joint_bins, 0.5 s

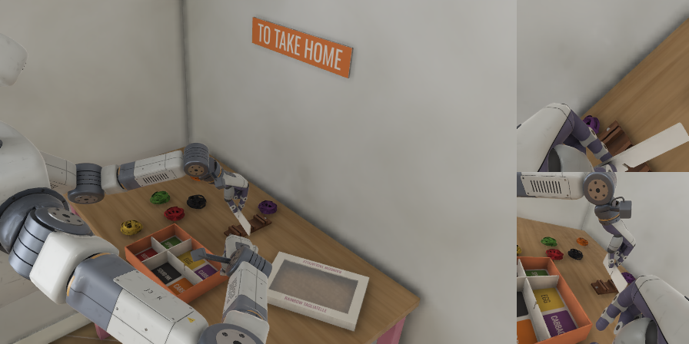R joints 54 77 -79 120 105 -20 -20, 449 -192 129, 2 43 -90, 72 62 31, 6, tips 15 32 125, 15 62 125, 7 43 74, -10 40 66, -22 39 59. L joints 47 8 -46 81 17 -73 33, 661 4 98, 7 -2 -100, -97 22 -8, 0, tips 15 -39 124, 17 -53 126, 7 -44 64, -10 -42 58, -22 -41 53. Torso joints 679. Base. Camera -101 -854 905, 60 61 -51, 73 -69 3

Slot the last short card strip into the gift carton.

128 128 128 128 128 128 128 14 128 128 128 128 128 128 128 128 128 128 128 128 128 128 128 118 151 118 168 174 135 80 0 128 128 128 128 128 128 128 128 128 128 128 128 128 128 128 129 128 128 128
